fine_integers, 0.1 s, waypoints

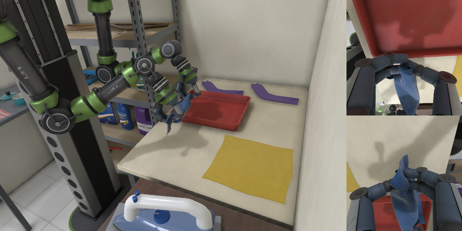R 409 71 89, 0 0 -100, -100 -2 0, 0, tips 0 -9 129, 12 6 131, -12 5 131. L 407 258 89, 0 -2 -100, 99 -15 0, 0, tips 0 6 129, 12 -2 129, -12 -6 131. Base. Camera 828 -572 592, -45 72 -53, 88 47 -11
40929,7077,8900,22405,-22018,-15,0,0,-864,12909,1152,604,13076,-1151,536,13107,40734,25781,8932,23767,20335,-214,0,0,630,12907,1151,-232,12948,-1151,-582,13137,0,0,0

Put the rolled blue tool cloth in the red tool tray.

43407,16332,9385,22529,-22110,139,0,0,546,11934,1152,-508,12443,-1151,-538,12417,43175,35058,9375,23313,20908,-93,16,0,-714,11895,1152,569,12447,-1152,731,12369,23,81,3
